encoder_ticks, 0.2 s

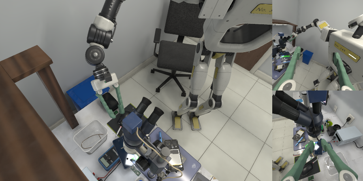R joints 17 108 -42 87 8 35 -104, 505 -687 319, 65 37 -67, 58 -80 12, 27. L joints 93 35 -41 104 -64 53 -105, 415 49 634, -50 -85 -16, -87 48 12, 124. Torso joints 515. Camera 856 -642 960, -59 5 -81, 0 100 5
2240,3276,1573,3041,2139,2450,870,27,3110,2450,1583,3235,1323,2648,852,124,515

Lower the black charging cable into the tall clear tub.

2198,3247,1639,3033,2106,2429,849,27,3110,2449,1584,3235,1323,2648,853,124,515
